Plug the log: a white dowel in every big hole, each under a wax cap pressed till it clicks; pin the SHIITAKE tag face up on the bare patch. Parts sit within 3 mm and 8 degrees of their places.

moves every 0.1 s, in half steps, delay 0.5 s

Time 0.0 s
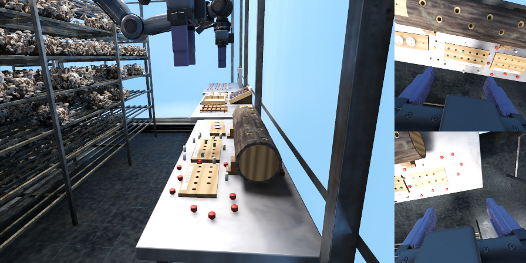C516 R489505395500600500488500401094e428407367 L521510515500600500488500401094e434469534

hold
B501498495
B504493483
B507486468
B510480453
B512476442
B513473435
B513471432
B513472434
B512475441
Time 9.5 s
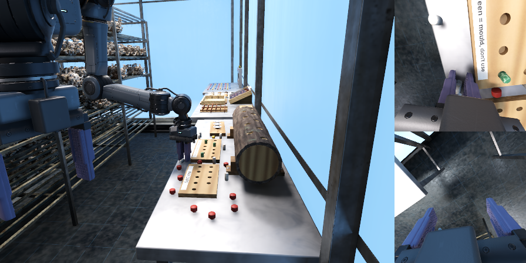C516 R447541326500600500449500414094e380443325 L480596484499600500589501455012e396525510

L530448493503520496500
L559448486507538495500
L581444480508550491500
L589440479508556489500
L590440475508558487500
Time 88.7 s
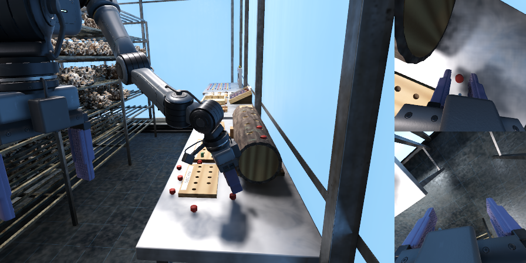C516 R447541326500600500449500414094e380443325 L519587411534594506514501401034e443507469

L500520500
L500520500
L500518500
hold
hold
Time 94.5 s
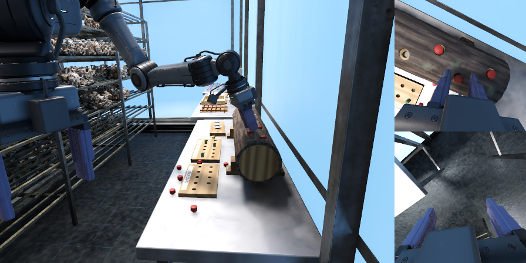C516 R447541326500600500449500414094e380444325 L538556450535594505513500401034e447515499

L436544424500522502500
L438552426500520500500
L438556428500520500500
L440558428500520502500
L441560431500520502500
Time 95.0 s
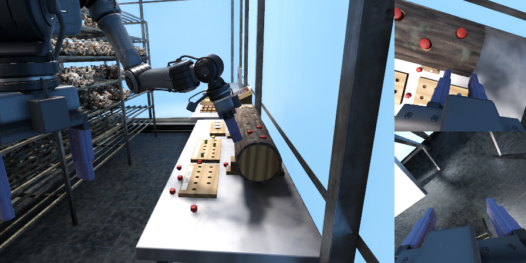C516 R447541326500600500449500414094e380444325 L522560431536593498495500400034e442517497

L441558433500518500500
L442556437500518500500
L454544449500514502500
L468530464498510502500
L485516483
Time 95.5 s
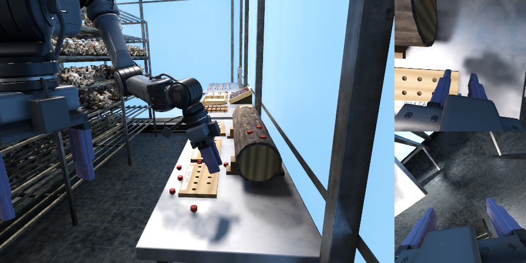C516 R447541326500600500449500414094e380444325 L505575411534594492476501403034e434519488

L494506497500502500500
L500500500
hold
hold
hold
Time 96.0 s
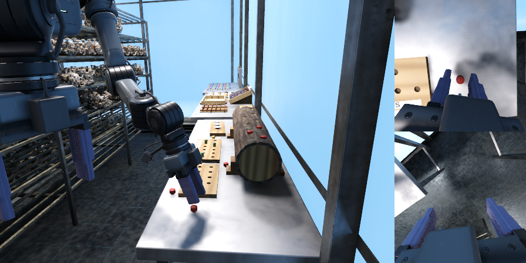C516 R447541326500600500449500414094e380444325 L493587397532594487463500407034e429517479

L500510500
L500518500
L500520500
L502518500
L502512500
hold
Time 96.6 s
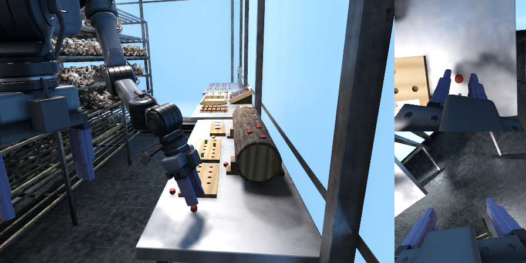C516 R447541326500600500449500414094e380444325 L492587397532594488463500407034e429517478

hold
L498500500500500500466
hold
hold
hold
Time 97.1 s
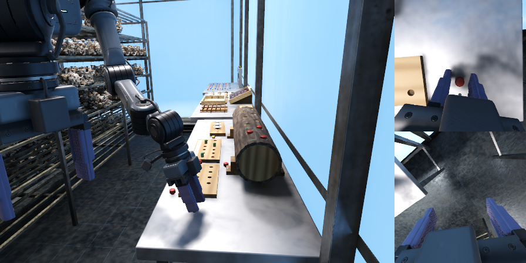C516 R447541326500600500449500414094e380444325 L493592397532594488463500407034e429517477

hold
hold
L500496500
L500480500
L504462503
L517452521500498502500
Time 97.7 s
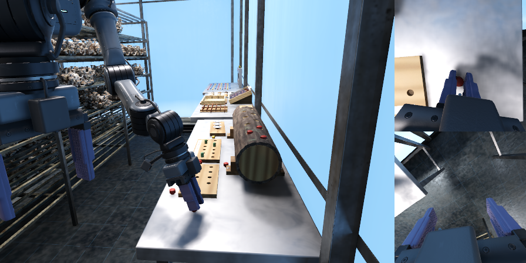C516 R447541326500600500449500414094e380444325 L492592397532594487463500407017e429517477

L531448542
L542448560500496502500
L547450569499494504500
L550450572499494504500
L549452576502492502500
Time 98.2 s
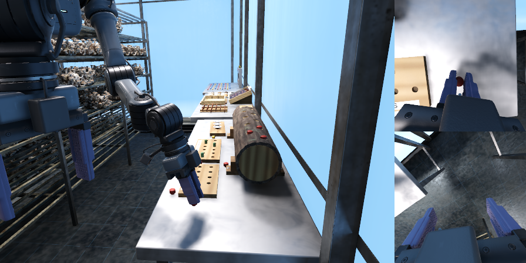C516 R447541326500600500450500414094e380444325 L493586397532594487463500407016e429517478

L547456577502492500500
L549460580500492500500
L548464582500492500500
L548466582502492500500
L548466584502492500500
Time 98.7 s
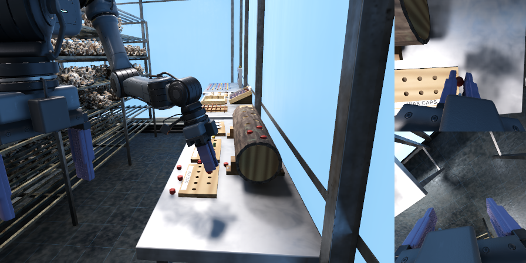C516 R447541326500600500449500414094e380444325 L505572415530595488467498405016e431520489

L548468584500492500500
L546470585500492500500
L545472587502492498500
L547476588502492498500
L549482588500492498500
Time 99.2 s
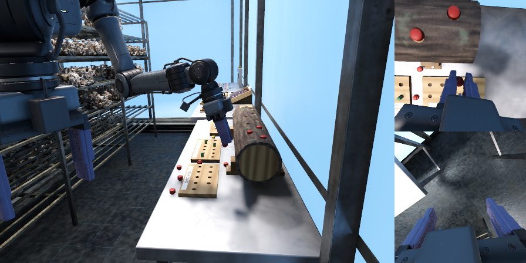C516 R447541326500600500449500414094e380444325 L518561437530595491474499403016e432521498

L550488584500492498500
L549496580501490496500
L541500564501492496500
L529502544
L515502521502498498500
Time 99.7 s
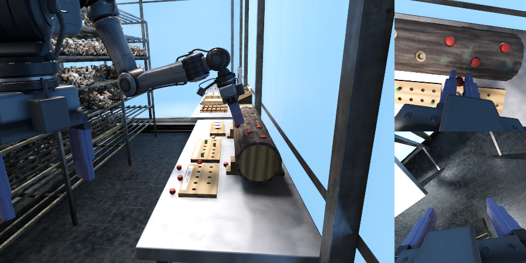C516 R447541326500600500449500414094e380444325 L531554462531595494482499402016e434521503

hold
L500500500
hold
hold
hold
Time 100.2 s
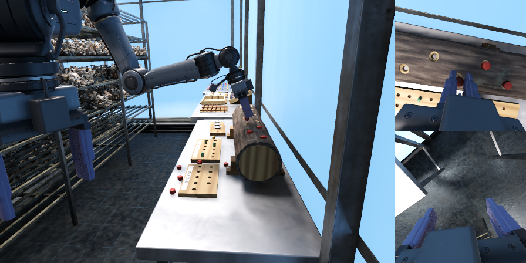C516 R447541326500600500449500414094e380444325 L542553479534594495488500401016e438520503

L500512500
L500524498
L498526498
L498520500
L500518502
L498518500
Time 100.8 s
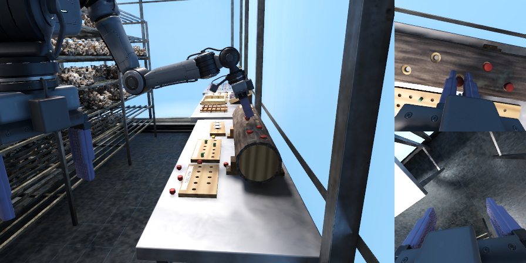C516 R447541326500600500449500414094e380444325 L542553479534594496488501401016e438520504

L498516500
L498514500500500500500
L498506500
L498498500
L498496500
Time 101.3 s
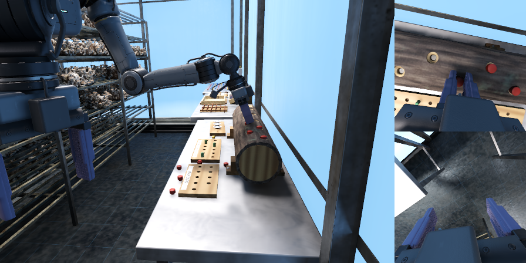C516 R447541326500600500449500414094e380444325 L542558479534594496488500401016e437520503

hold
hold
L500496500500500500510
hold
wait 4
L496492497500500502508
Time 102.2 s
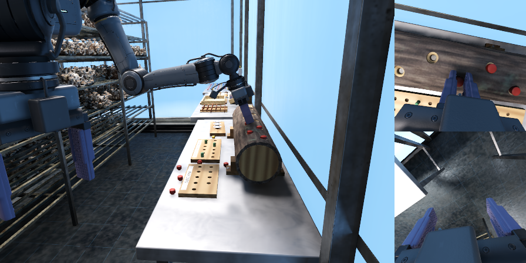C516 R447541326500600500449500414094e380444325 L542558479535594496488500401016e437520503

L489480492
L473482479501500506500
L450504463502500513500
L435520446503502515500
L426528438503502517500
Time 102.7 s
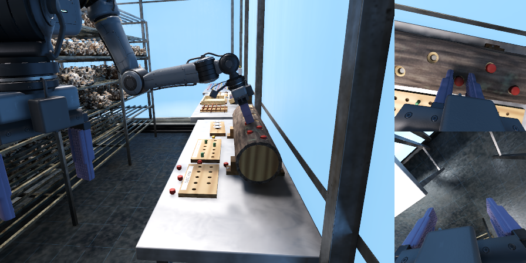C516 R447541326500600500449500414094e380444325 L542558479534594496488500401033e437520503

L424530438501502516500
L426532438501504516500
L424534438501504516500
L424534436501502518500
L426534438501502516500
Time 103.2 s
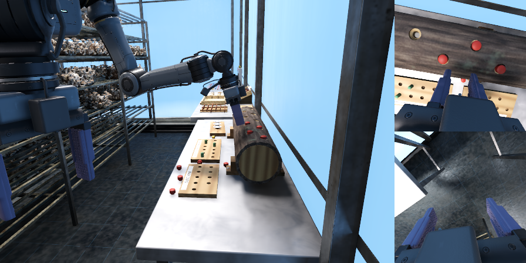C516 R447541326500600500449500414094e380444325 L530558469526597498487501401034e435521505

L428534438501502514500
L428538438502502513500
L430540439502500511500
L432540439501498508500
L434540439
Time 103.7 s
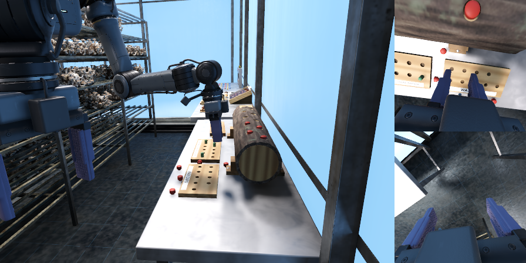C516 R447541326500600500449500414094e380444325 L509567451510599499485500401034e430523502

L434542439500496502500
L435544442
L446536450500496500500
L460526464
L476514477
